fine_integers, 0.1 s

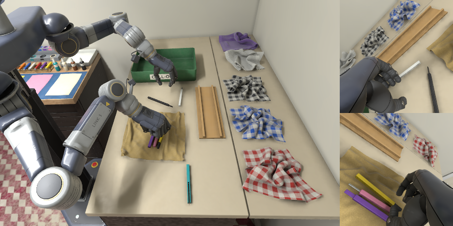R 493 -131 44, 0 0 -100, 100 -9 0, 11, tips 18 28 106, 18 65 108, 6 44 74, -10 40 66, -22 40 59. L 514 138 77, -1 0 -100, -99 14 1, 31, tips 15 -24 125, 21 -69 125, 4 -70 125, -12 -70 121, -28 -72 109. Base. Camera 602 -637 641, -7 71 -70, 100 4 -7
49307,-13069,4357,-23214,-21123,-25,1095,1792,2847,10629,1763,6522,10807,644,4362,7393,-976,3998,6561,-2179,3956,5921,51391,13758,7749,20525,-23726,-75,3051,1480,-2389,12453,2098,-6923,12543,404,-6957,12545,-1244,-7008,12124,-2772,-7167,10935,0,0,0

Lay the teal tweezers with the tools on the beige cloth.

51472,-16309,4897,-22931,-21421,-12,1076,1791,2828,10631,1762,6529,10802,643,4363,7405,-979,3989,6561,-2166,3957,5929,51394,13744,7735,20529,-23731,-87,3090,1499,-2356,12424,2094,-6974,12541,398,-7001,12543,-1241,-7014,12121,-2752,-7145,10931,-2,-1,0
